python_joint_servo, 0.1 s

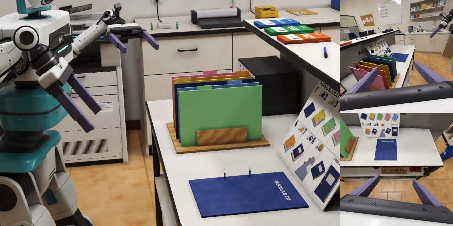R joints -46 70 82 143 -87 91 29, 339 -370 310, 56 9 -82, 11 -99 -4, 118. L joints -35 44 66 123 -54 80 -44, 332 347 333, 59 -74 -31, -77 -64 6, 128. Torso joints 380. Base. Camera 745 -1694 786, -14 93 -33, 99 14 -4
right.servo_j([-0.803, 1.214, 1.435, 2.493, -1.510, 1.582, 0.500])
right.gripper.move(0.118)
left.servo_j([-0.606, 0.771, 1.157, 2.153, -0.943, 1.391, -0.774])
left.gripper.move(0.128)
torso.move(0.380)
base.move(0.000, 0.000, 0.000)

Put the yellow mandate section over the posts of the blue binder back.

right.servo_j([-0.789, 1.110, 1.374, 2.479, -1.497, 1.455, 0.392])
right.gripper.move(0.088)
left.servo_j([-0.562, 0.879, 1.000, 2.098, -0.983, 1.228, -0.657])
left.gripper.move(0.088)
